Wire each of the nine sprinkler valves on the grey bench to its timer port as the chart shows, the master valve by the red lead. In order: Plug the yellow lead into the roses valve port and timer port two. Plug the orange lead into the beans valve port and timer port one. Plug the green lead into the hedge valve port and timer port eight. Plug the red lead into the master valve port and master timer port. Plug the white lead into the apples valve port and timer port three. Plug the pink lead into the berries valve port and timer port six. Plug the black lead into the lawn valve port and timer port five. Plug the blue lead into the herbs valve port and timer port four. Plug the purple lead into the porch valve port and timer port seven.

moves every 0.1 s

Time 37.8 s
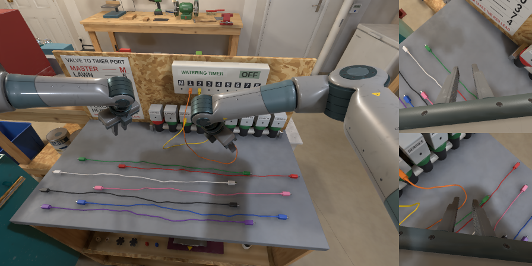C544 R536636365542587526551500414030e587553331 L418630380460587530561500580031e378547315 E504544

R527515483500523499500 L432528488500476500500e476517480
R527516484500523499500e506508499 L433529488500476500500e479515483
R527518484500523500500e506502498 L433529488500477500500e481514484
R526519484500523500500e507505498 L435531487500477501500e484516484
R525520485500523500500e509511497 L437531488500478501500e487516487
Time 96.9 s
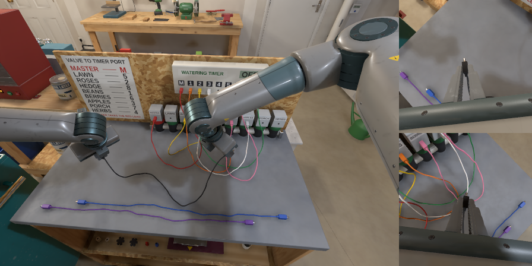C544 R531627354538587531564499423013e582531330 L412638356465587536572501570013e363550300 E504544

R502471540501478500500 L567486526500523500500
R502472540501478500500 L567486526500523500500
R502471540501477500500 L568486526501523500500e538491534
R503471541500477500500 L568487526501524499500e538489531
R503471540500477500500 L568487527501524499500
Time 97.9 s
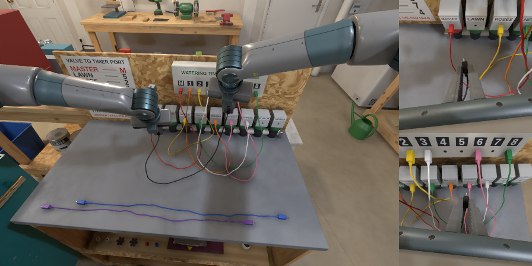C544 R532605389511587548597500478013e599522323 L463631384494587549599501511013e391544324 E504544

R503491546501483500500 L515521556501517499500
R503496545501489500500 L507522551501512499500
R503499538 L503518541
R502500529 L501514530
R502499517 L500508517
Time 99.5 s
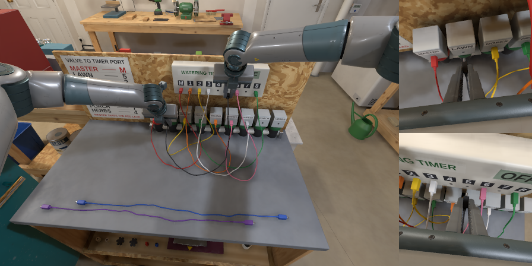C544 R533603408503586550600500493013e598526325 L467641405503587550600500494013e398551328 E504544

L500499499
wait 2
R501498504 L501499504
R501498509 L502499509
R501498512 L502499512
R501499512 L502499512
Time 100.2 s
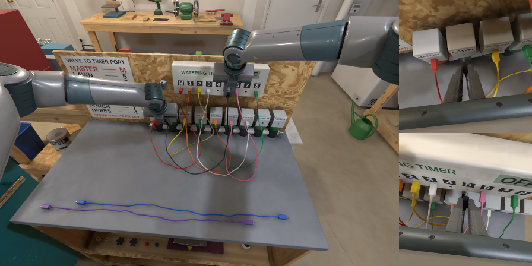C544 R533603411503587550600500493013e597527325 L467641408503587549600500494013e399551329 E504544

R501499511 L501498511e509500504
R501499511 L502498510e511500505
R501498510e490503504 L501498511
R501499510 L501499511
R501499509 L501499510
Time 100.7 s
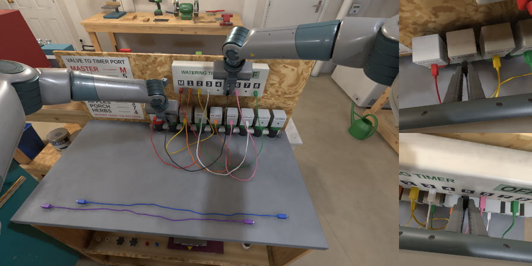C544 R533603415504587549600500493013e594528328 L467641412503588548600500494013e402551332 E504544

hold
hold
hold
hold
R500499501 L500499503
R500499499501500500517 L500499501502500500518
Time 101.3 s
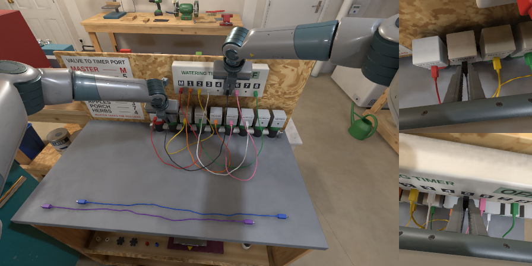C544 R533603416504587549600500493013e593528328 L467641413503588548600500494013e403551332 E504544

L500499500
hold
hold
R500496494 L500496494
R500494485 L499493486
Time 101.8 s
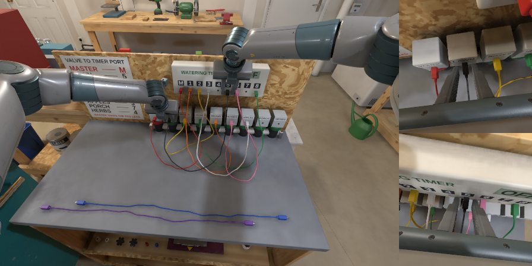C544 R533603414504587550600500493030e594527326 L467641412503587550600500494031e402551330 E504544

R499493475 L499490476
R498490462500504501500 L498485463500496500500
R498489450500508501500 L497481453500491500500e485487492
R501491442500514500500 L495479446500485500500e490486494
R505497438500519500500 L494479442500481500500
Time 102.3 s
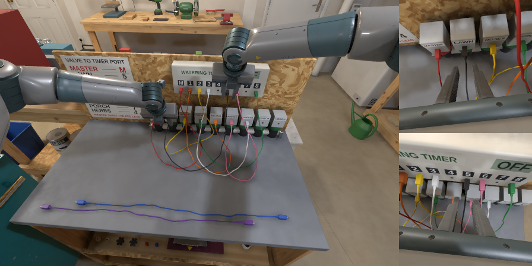C544 R532600400506586550599501486030e599521323 L466635398499587550600500502031e396547327 E504544

R512506439499522500500 L488482441500478500500
R517515442499524500500 L483486443499476500500
R522523446499524500500e500499500 L474492446499476500500e492496495
R525528448499524500500 L468497449499476501500
R527530449499524500500 L460502452499476501500
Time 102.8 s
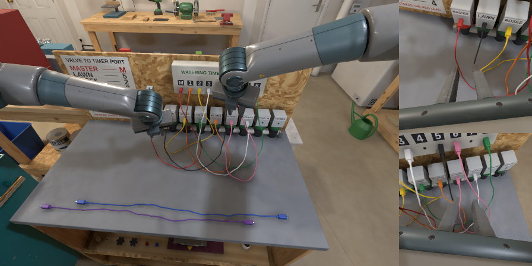C544 R539606377521586546590501456030e600518321 L458630375484587547594499533031e391544324 E504544

R527531449499524499500 L457507456500476501500
R527531450499524499500 L453510459500475501500
R527531451499524499500 L453512460499476500500e479511486
R527531452499524500500 L452512461499476500500e477510484
R528531451499524500500 L452511461499476500500e475509482
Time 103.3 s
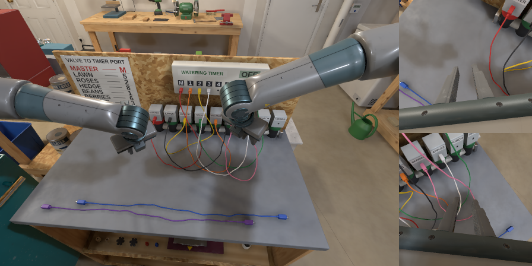C544 R550619357535587535570500428030e602524323 L440634358469587539578499562031e382548319 E504544

R528531451500524500500 L452512461500476501500e477511482
R528531451500524500500 L452511461500476501500
R527531451500523500500 L452512461500476501500
R527531451499523500500e509525502 L453511462499476500500
R527532451499523500500 L453512462499476500500
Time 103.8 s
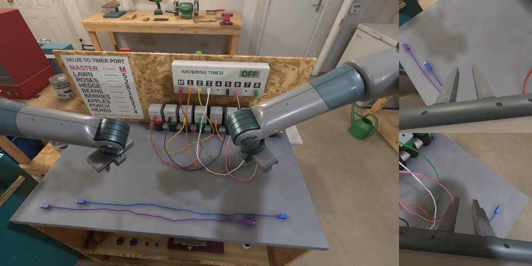C544 R561631338545587522542501409030e606533324 L421639343458587527553500585031e371552309 E504544

R527532452499524500500 L453513462499476501500
R527534452500524500500 L453517462500476501500
R526534454500524500500 L456520464500477501500
R524535457500522500500 L460524467500478500500
R521534462499520500500 L465528471500479500500
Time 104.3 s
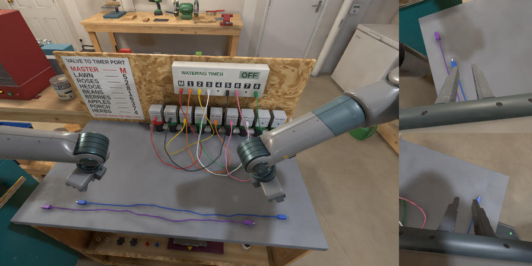C544 R572647319549587506510501400030e613547323 L402647328451587511522500598031e360558296 E504544

R517529470499515500500 L473526478500484500500e491511485
R513523478500511500500e508518497 L481522484500488501500
R508514487500506500500e503509498 L490513490
R504506493e502504499
hold
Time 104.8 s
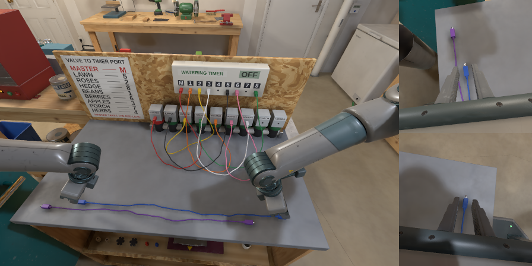C544 R577655311550587497495500400030e616554321 L394655322450586503505500600031e356561291 E504544

hold
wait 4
L501498500
hold
hold
R501509499 L502508499
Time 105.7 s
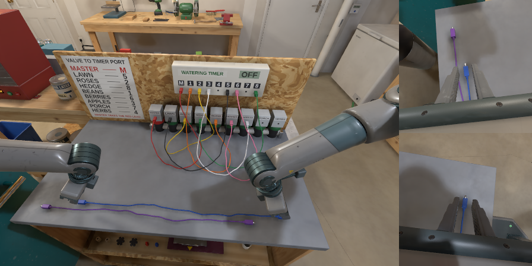C544 R577655311550587497495500400030e617554321 L394655322450586503505500600031e356561291 E504544

R501518499 L502517499
R501524499 L501523499
R500523500 L501522500
R500518500 L501518499
R500514499 L501513498
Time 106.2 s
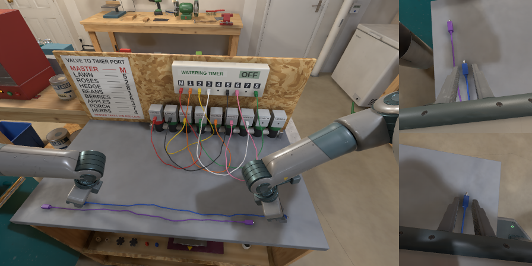C544 R577664311550587497495500400030e615561321 L394664322450586502505501600031e358565293 E504544

hold
hold
L501500499
R501500499500500500470 L501499499500500500470
hold
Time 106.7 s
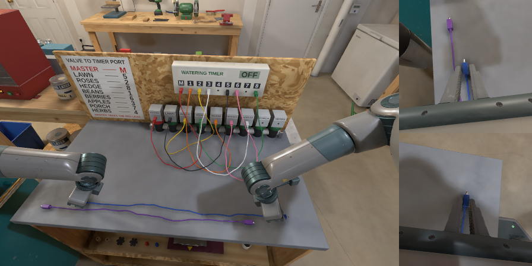C544 R577665311550587497494500400013e615562322 L394665322450586502505500600012e358566294 E504544

hold
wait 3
R498490499 L504487499
R495479500500499500500 L508474499500501500500e500489502
R492467501500495500500 L517459502500505500500e502482506
R492462503500491500500 L525451505500511500500e507478512
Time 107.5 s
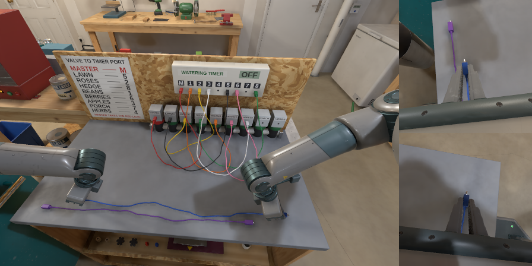C544 R576660311550587498496500400012e615559322 L396659322450587503507500600013e358563293 E504544

R495461510500485500500 L537451512500516500500e516478523
R500464518500482500500 L548456520500519500500
R505469526500480500500 L557464527500520500500
R510475531500479500500e511469492 L561470531500520501500
R513479535500479500500e515471489 L563473533500520500500
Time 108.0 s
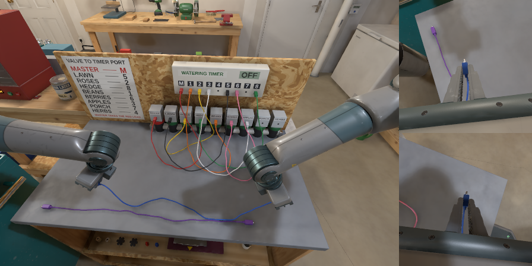C544 R575647319549587510520500402012e616546321 L415642331453587516532500595013e368556307 E504544

R515482537501479500500e517474487 L563475533500521500500e548484543
R515483537501479500500e522482484 L563475533500521500500e548482539
R515485537501479500500e528493481 L563476533500521500500e547482536
R516486537500478500500e530497479 L564476533500521500500e547483531
R516486538501478500500 L564476534501521499500e546482527
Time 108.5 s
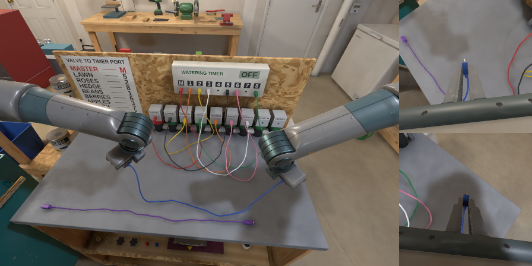C544 R581640334543587524549500413012e625539315 L440632345459587528558501581013e387549323 E504544

R516485538501478500500e527493478 L564475534501522499500
R515485538501479500500e530500476 L563475533501521499500
R515485537501479500500e529503475 L563476533500521500500
R515485538501479500500 L563476533500521500500
R516486538501478500500 L563476534500522500500
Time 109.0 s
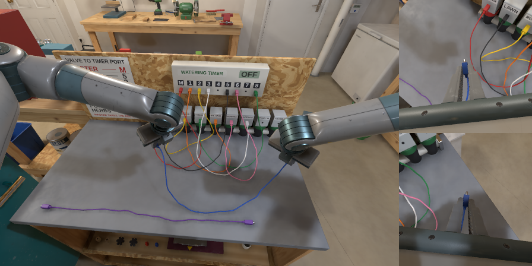C544 R587634350534587536573500431012e637537305 L466622359469587539580501560013e405541332 E504544

R515488539500478500500 L563475534501522499500e537485511
R514490539500478500500 L562475534501522499500e538487510
R512492540501479500500e517508484 L562475533501521499500e537487508
R511496540501479500500e515513487 L562476534501521499500e537489507
R510500541501479500500 L562476534501521499500
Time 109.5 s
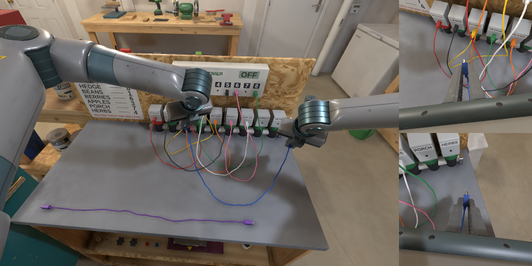C544 R592631367521587544590500457013e644537297 L492613374482587546594501534013e421535336 E504544

R508504541501478500500 L562476535501522499500
R506507541501478500500 L560476536501522499500
R504512539501478500500 L556478541501521499500
R503514539501480500500 L550482546501520499500e533500503
R502516538501485500500 L536488551501516499500
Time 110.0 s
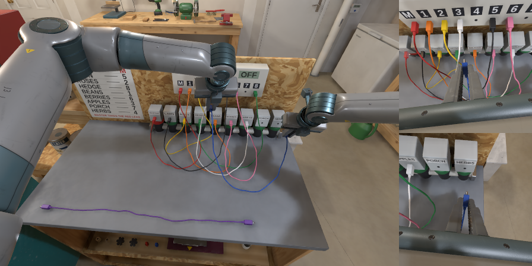C544 R595635384507587549599500486013e645541296 L516604391497587549600501505013e436533338 E504544

R501516537 L522494552501512499500
R500514531 L509498546
R499510524e484507518 L502501536
R499506514 L499501521
hold
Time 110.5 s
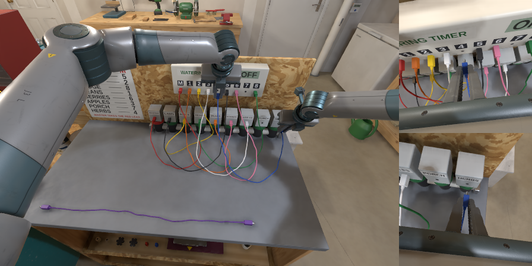C544 R596641396503587550600500493013e640544302 L522603408503587549600500494013e443536338 E504544

L499499501
R499498498500499500500
L498499499500500500500
hold
hold
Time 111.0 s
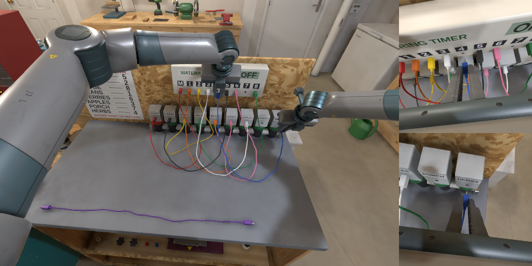C544 R596641397503587550600500494013e640544302 L522604409503587550600500494013e443537339 E504544

R499498505 L499499504
R499498510 L500499509
R499498513 L500499512
R499499512 L500499512
R499499511 L499499511
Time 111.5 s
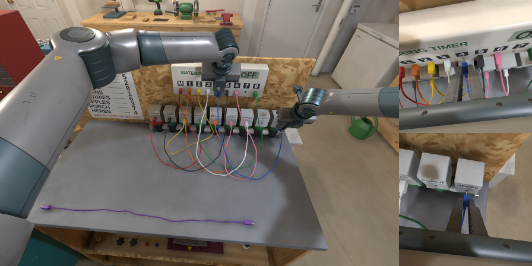C544 R596641401503587550600500494013e638544304 L522604412503587550600500494013e445538339 E504544

R499498510 L499498510
R500499510 L500499511
R500499511 L501499512
R500499510
hold
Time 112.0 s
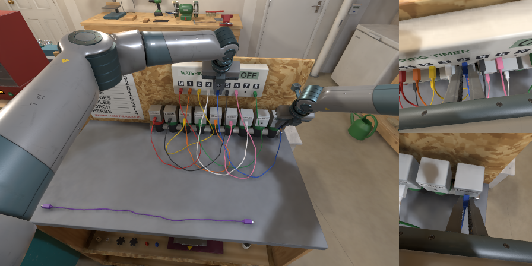C544 R596641405503587549600500494012e636545308 L523604416502587548600501494013e448539340 E504544

hold
hold
R500499502 L500499503
R499499500502500500518 L500499501502501499517
R499499499 L500499500
hold
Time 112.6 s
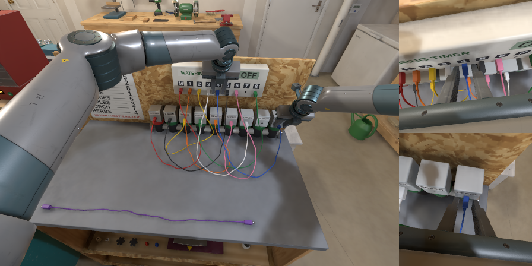C544 R596641404503587550600501494030e636545306 L523604416503587549600500494030e447539339 E504544

hold
R499496495 L498496494
R499494489 L497494484
R498492482 L496492473500499500500e490491498
R497489474500501500500 L494489457500496500500e486484497
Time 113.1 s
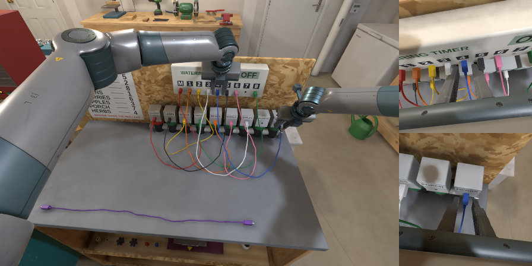C544 R596640401503586550600501494030e638544304 L522603412503587550600500493030e444537339 E504544

R496487467500502500500 L490488445500493500500e484480496
R496484462500507500500e511488487 L480491439500489500500
R496484459499512500500 L467497438499485500500
R495484458499517500500 L452505446499483500500
R493485458499518500500 L442513455499482500500
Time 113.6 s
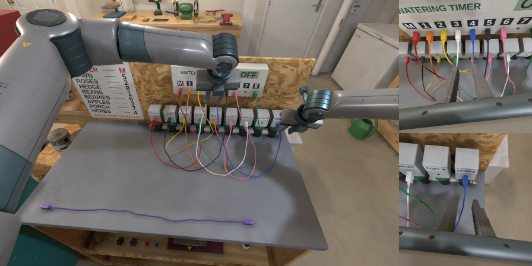C544 R595635387508587549598501483030e643540299 L514600390496586551600500509030e434530337 E504544

R491487458500518499500 L435518463499482500500
R490488458500518499500 L433521466499482500500e459508494
R488492458500519499500 L432522467499482501500e457507492
R485494458499519500500 L432522468499482501500
R482498459499519500500 L432522469499481501500
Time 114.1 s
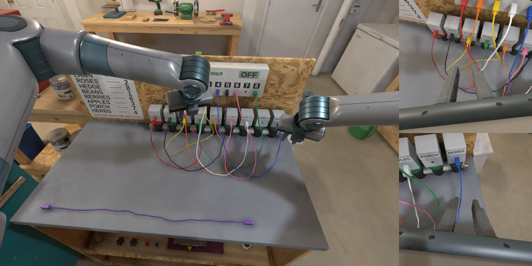C544 R591630370521586546591500458030e644538298 L488608375484586548594500533030e416532334 E504544

R479501460499518500500e482500519 L432522469499481500500
R476504462500518500500e476502524 L431523469499481500500
R475506463500518500500 L431523468499482500500
R474508464500518500500 L432522468499482500500e455514481
R474509464499518500500 L433522468499482501500e455513479
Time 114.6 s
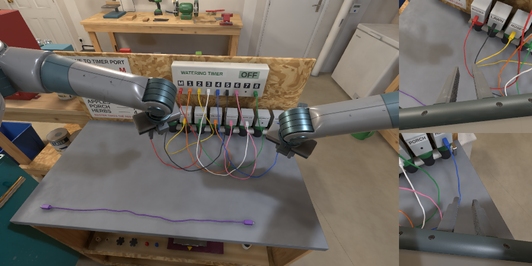C544 R582632355532587539577501436030e636539306 L461618363473587542583499556030e397538327 E504544

R474510464499518500500 L434521469499482501500
R474509465499518500500 L434521469499482501500
R474509465500519499500 L434521469500482501500
R474509465500519499500 L433521469500482500500e455515467
R473509465500519500500 L433522468500482500500
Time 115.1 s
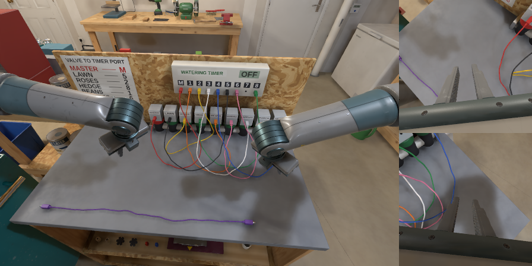C544 R572636340541586529557500418030e622544317 L434626350463587533566500575030e378544316 E504544

R474509465500518500500 L434521469500482500500
R474510465500518500500 L435521468500483501500
R475510464499518500500e465515518 L435521468500483501500
R475510465499518500500e460505518 L435521469500483501500
R475511465500518500500e459503517 L435521469500482500500
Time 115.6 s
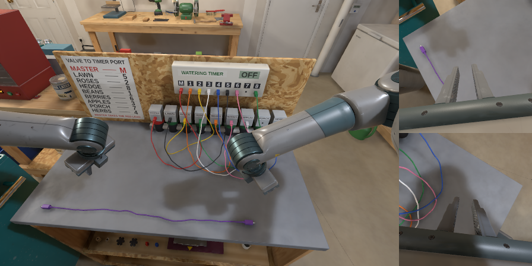C544 R562641326547587517534500406030e608551325 L407636337456587523546500589030e360551297 E504544

R475512466500518500500e464509515 L435522469500482500500
R476514466500518500500e468517512 L436522469500482500500
R477517467500518501500 L437524470500483501500e473508449
R479521469500518501500 L440526470500483501500
R482523473499517500500 L444526473500484501500
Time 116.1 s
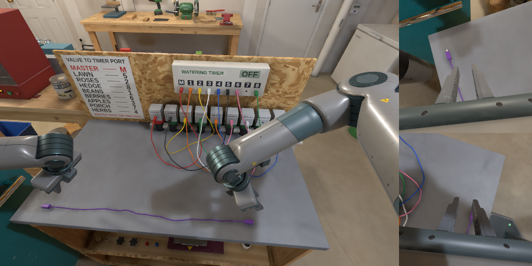C544 R552646313550587505509501400030e594557330 L381646325451587511522500598030e348555274 E504544

R485524478499515500500 L450526475500485500500
R489521483500512500500 L459522480500489500500
R492516487 L470516485500492500500
R496510491500504501500 L483509491
hold
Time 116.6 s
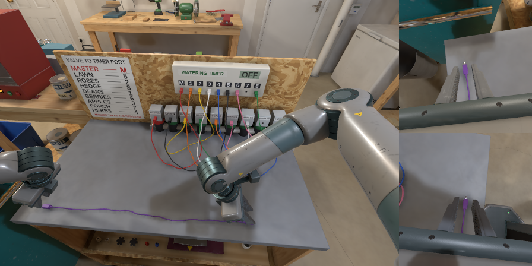C544 R547655306550586497493500400030e589566331 L364655317450587503506500600030e344558262 E504544

R500501498
hold
hold
R500509499 L501508499
R500517500 L501517499
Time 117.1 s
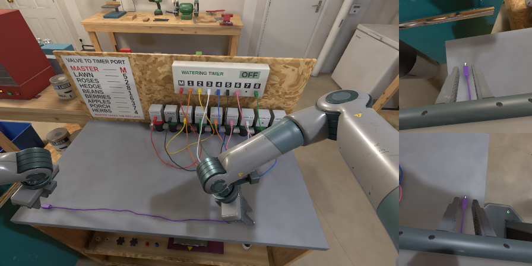C544 R547656306550587496493500400030e589567331 L364656317450587503506500600030e343558262 E504544

R501524500500499500500 L501523499
R501523501 L501522499
R501519499 L501517499
R501514499 L501512498
L501507499
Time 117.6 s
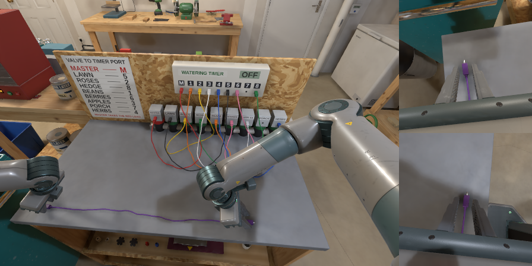C544 R547664306550587496494500400030e588573330 L364664317450587503506500600030e345560266 E504544

hold
hold
R501500499500500500470 L501499499500500500470
hold
hold
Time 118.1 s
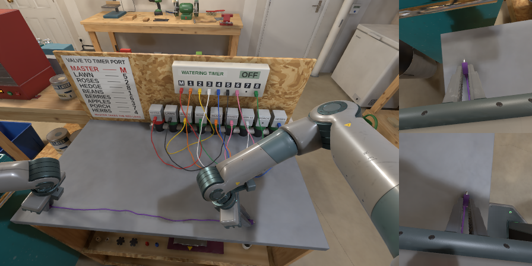C544 R547665306550587497494500400013e588574330 L364665317450587503506500600013e345561267 E504544

hold
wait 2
R498492499 L504487499
R496483499 L508474499
R493473500501497500500 L516460500500504500500
R493467500501494500500 L524453502500508500500
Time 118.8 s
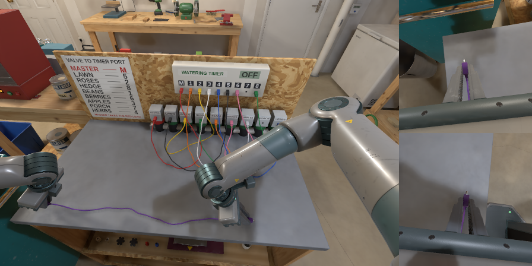C544 R545660306550587498495500400012e587571330 L367657317451587504508500600013e344559265 E504544

R495464506500490500500 L537454508500512500500
R499464512500486500500 L548459514500514501500
R505468520500484500500 L558468520500515501500
R511474526500482500500 L563475524500516501500
R515479530500482500500 L565480525500516500500e528495559
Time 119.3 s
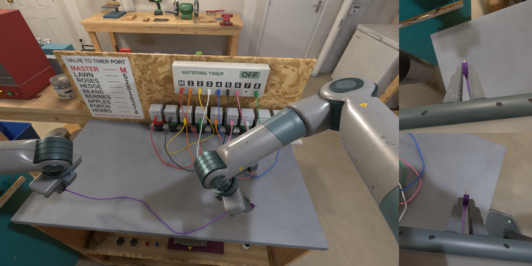C544 R546647313549587508516500401012e588560332 L387643325452587514528500596013e348557275 E504544

R517482531500482499500 L565481525500516500500e532493560
R518485532500482499500 L566482524500516500500e536493560
R519487533500482500500 L565482524500516500500e540493558
R519488533501482500500 L566482524500516500500e542492556
R520488533501482500500 L566482525500516500500e545491553
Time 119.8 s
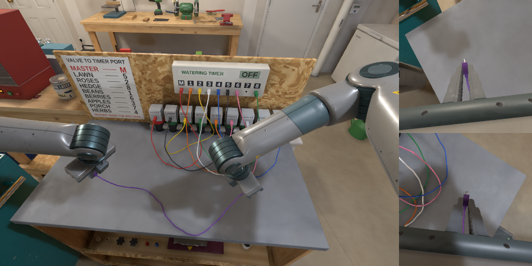C544 R552641327546587520540500409012e597550329 L413636335456586525549500587013e362554299 E504544

R520489533501482500500 L566482525500516499500e546491548
R520488533500482500500 L566482525500516499500e548489545
R520488533500482500500 L566482525500516499500
R520487533500482500500 L566482525500516500500
R520488533501482500500e530482484 L566482524500516500500
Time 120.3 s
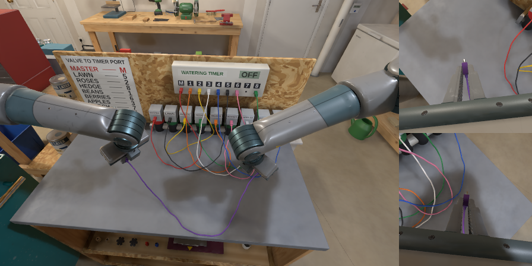C544 R560637341539587531563500422012e609542324 L440629347463587533568501574013e381550318 E504544

R520488534501482500500 L566482525500516500500
R520488533501482500500 L566482525500516499500e550486528
R519488533500482500500 L566482525501516499500
R519488533500482500500 L565482525501517499500
R519489534500482500500 L565482524501517500500
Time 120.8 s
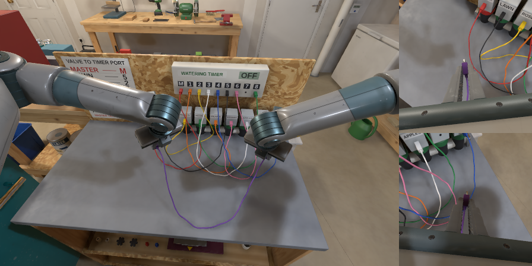C544 R567633355530587540580500441012e620536317 L466623358472587541583501556013e401546330 E504544

R518491535501482500500 L565482525500517500500e546488516
R516492535501482500500 L566482525500516500500
R515495536501482500500e520497484 L566482525500516499500
R514497536500482500500e517498487 L565481525501516499500
R512501538500482500500e514500490 L564481525501516499500
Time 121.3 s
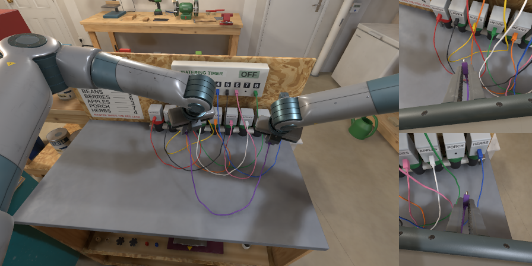C544 R574631371519587546593500463012e630533310 L493615369481587546593501536013e421540336 E504544

R510505537500482500500e509505494 L564482525501517499500
R507509537501482500500e506508497 L565482525501517499500
R506511537501482501500e502509500 L565482526501517499500
R504513537501483501500e501514502 L564482526501516499500
R502514536501486500500e502524503 L563482525501516499500
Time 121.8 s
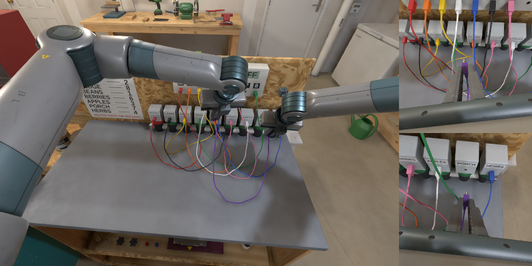C544 R577635386506587549599500487013e633536308 L520608380493587549599501514013e439537339 E504544

R501514533501490500500 L560483523501515499500
R501513529 L555484522501514499500
R500510524 L547486519501512499500
R500508518 L537488515501510499500
R499504511 L523493509501507499500
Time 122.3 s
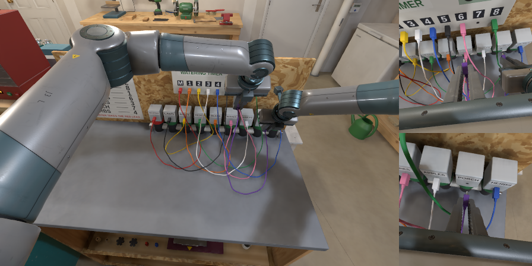C544 R577641397503587550600500494013e630543310 L541602388502587550600500496013e455536338 E504544

L510496504
hold
hold
L499499499500500500500
L499499499
